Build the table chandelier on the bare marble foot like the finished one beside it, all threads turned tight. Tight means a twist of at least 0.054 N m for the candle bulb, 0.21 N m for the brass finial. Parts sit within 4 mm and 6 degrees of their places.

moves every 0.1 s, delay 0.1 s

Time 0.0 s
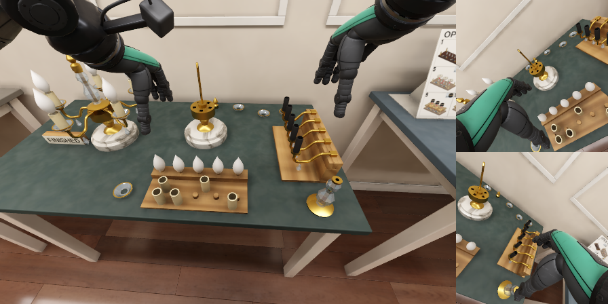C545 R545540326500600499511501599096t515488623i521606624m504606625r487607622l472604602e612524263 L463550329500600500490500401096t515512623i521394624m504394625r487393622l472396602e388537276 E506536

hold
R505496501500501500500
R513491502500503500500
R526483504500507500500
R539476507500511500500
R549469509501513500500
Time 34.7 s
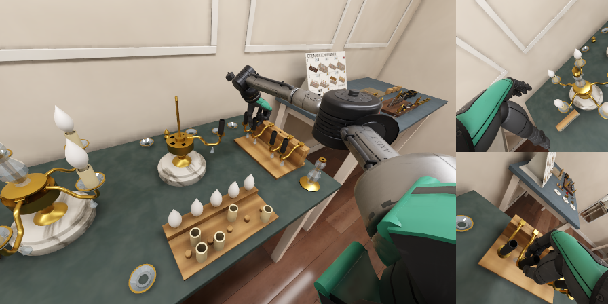C539 R537594415500600500583500556015t515531625i524560626m506561625r490540566l479539560e559537327 L366512277500600500538500407096t515512623i521394624m504394625r487393622l472396602e383526199 E466532

R498497499504500494500t501514496i499496498m500494498r500500497
R499496499505500493500t501511497i499494498r500500497l501500497
R499496498505500493500i499493498m500493498r500500497
R500495499503500495500m499493497r500500497l501500498
R500493499t500511497r500500497l500500498
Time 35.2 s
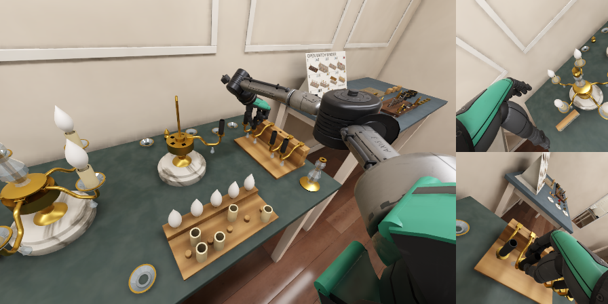C539 R536592415511599507582487556012t515534624i524560625m507562626r490540562l479539556e559537327 L366512277500600500538500407096t515512623i521394624m504394625r487393622l472396602e383526199 E466532

R500490499
R500488499m500493497r500501497l500500498
R500485500t501512496i498493497l500501498
R500485500t501514495i498492497m500492496r500501497l500501498e500491500
R500489500t501515495m500491496l500501498
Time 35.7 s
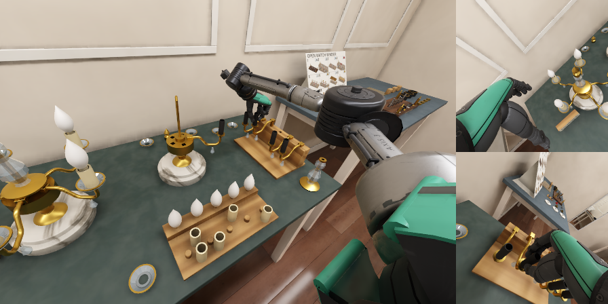C539 R536587415511599507582487556011t515535624i524560625m506561626r490541558l479540553e559535327 L366512277500600500538500407096t515512623i521394624m504394625r487393622l472396602e383526199 E466532

Rr499501499
Rt502514495r499501499l500501499
Rr500502499
Rl501500502
Rm500493497
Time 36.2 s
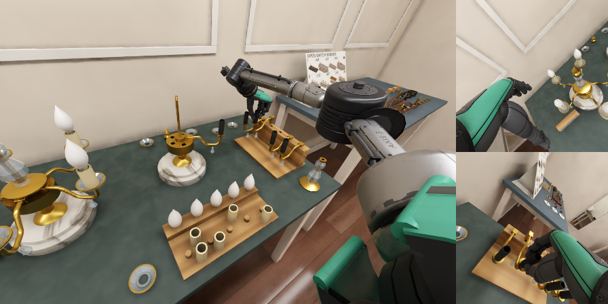C539 R536585415511599507582487556011t514535624i524559625m506561626r490543556l478541551e559533327 L366512277500600500538500407096t515512623i521394624m504394625r487393622l472396602e383526199 E466532

hold
Rl501499502
hold
hold
hold
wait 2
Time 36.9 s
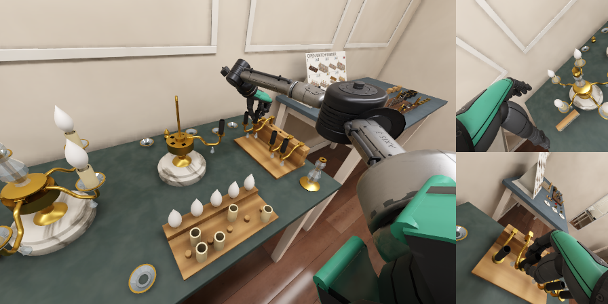C539 R536585415511599507582487556011t514535624i524559625m506561626r490543556l479540554e559534327 L366512277500600500538500407096t515512623i521394624m504394625r487393622l472396602e383526199 E466532

hold
R500494498
R500487495500499500500
R499480489500495500500
R499475481500492500500
R496469470500487500500
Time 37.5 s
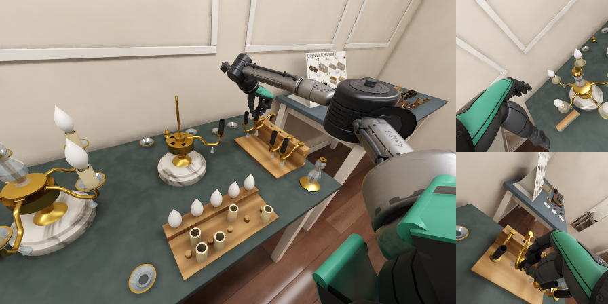C539 R536581413511599507580487558011t514535624i524559625m506561626r490543556l479540554e563532326 L366512277500600500538500407096t515512623i521394624m504394625r487393622l472396602e384526199 E466532

R494466461500482500500
R491467455500479500500
R488470452500477500500
R484472452499476500500
R481474452499475499500
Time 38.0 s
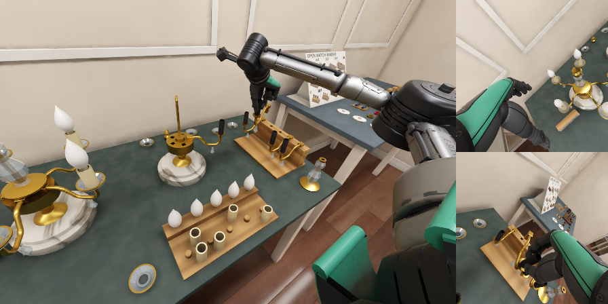C539 R531564391508599512555486582011t514535624i524559625m506561626r490543556l479540554e583529318 L366512277500600500538500407096t515512623i521394624m504394625r487393622l472396602e383526199 E466532

R476477453499474499500
R472479454499473500500e516497489
R469483456498472500500e511496492
R465486458499472500500e505496495
R461493460499472500500e500498498
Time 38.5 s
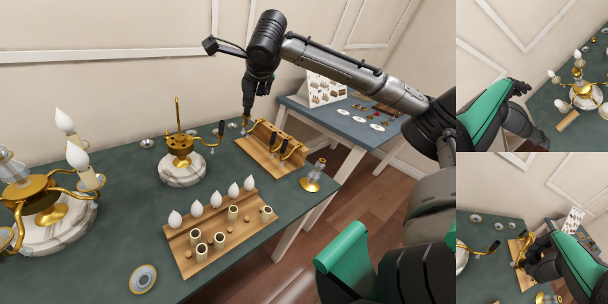C538 R517554369503599513512487598011t514535624i524559625m506562626r490543556l479540554e593529312 L366513277500600500538500407096t515512623i521394624m504394625r487393622l472396602e383526199 E466532

R458497463499472500500e496497502
R456505467499473499500e492497506
R455513471499474500500e489498508
R459526476499477500500e489501508
R466535482499482500500
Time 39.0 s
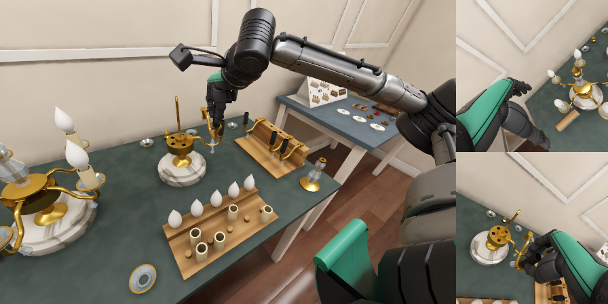C539 R496556351498599512465488593011t514535624i524559625m506562626r490543556l479540554e590527313 L366513277500600500538500407096t515512623i521394624m504394625r487393622l472396602e383526199 E466532

R477538489499488501500
R487534495500494501500
R495525499500498501500
R498517499
R500508500
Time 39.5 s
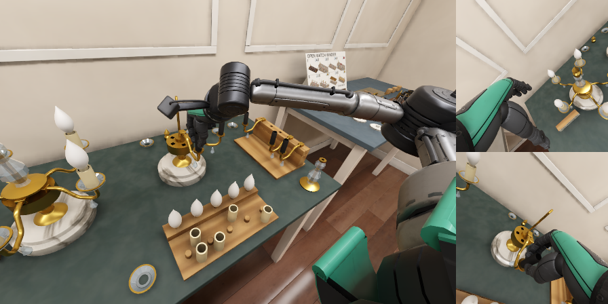C539 R487572347496599511452489587011t514535624i524559625m506562626r490543556l479540554e587530316 L366513277500600500538500407096t515512623i521394624m504394625r487393622l472396602e383526199 E466532

R500503499
hold
hold
R501501501500500501500
R501503501499500501500
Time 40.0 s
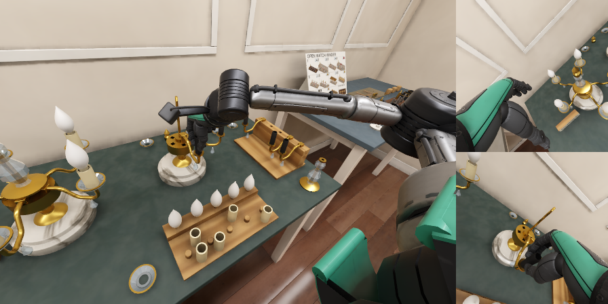C539 R487574347496599511452489587011t514535624i524559625m506562626r490543556l479540554e587531316 L366513277500600500538500407096t515512623i521394624m504394625r487393622l472396602e383526199 E466532

R500505501
R500504500
R500503500
R500503500
R500504500
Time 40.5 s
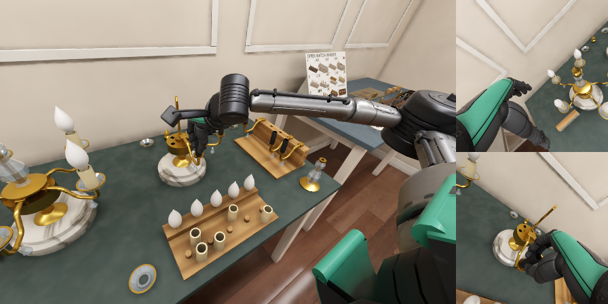C539 R487576347495599510452489587011t514535624i524559625m506562626r490543556l479540554e588532316 L366513277500600500538500407096t515512623i521394624m504394625r487393622l472396602e383526199 E466532

R500504499
hold
hold
R501500500
hold
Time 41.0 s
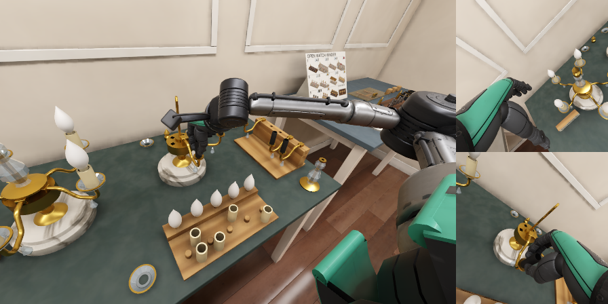C539 R487578347495599510452489587011t514535624i524559625m506562626r490543556l479540554e587532316 L366513277500600500538500407096t515512623i521394624m504394625r487393622l472396602e383526199 E466532

hold
R500502501499500500500
R500506502498500500500
R500509502
R500510501
